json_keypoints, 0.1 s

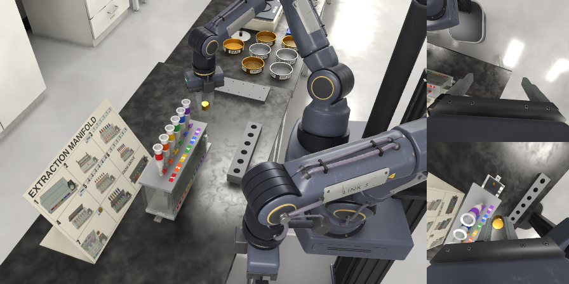R 437 -188 269, 0 1 -100, -92 -39 0, 26. L 281 449 432, 0 0 -100, 0 100 0, 110. Base. Camera 334 807 1115, 5 -70 -71, -100 -8 0
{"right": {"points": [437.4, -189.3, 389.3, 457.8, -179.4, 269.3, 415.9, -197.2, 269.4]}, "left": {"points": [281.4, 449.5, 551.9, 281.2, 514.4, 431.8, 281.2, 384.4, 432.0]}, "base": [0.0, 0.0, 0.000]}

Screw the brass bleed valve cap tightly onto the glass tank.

{"right": {"points": [461.2, -233.8, 395.6, 469.3, -228.7, 275.6, 451.6, -238.0, 275.6]}, "left": {"points": [281.3, 449.2, 551.7, 281.1, 514.3, 431.8, 281.1, 384.3, 431.7]}, "base": [0.1, 0.2, 0.000]}
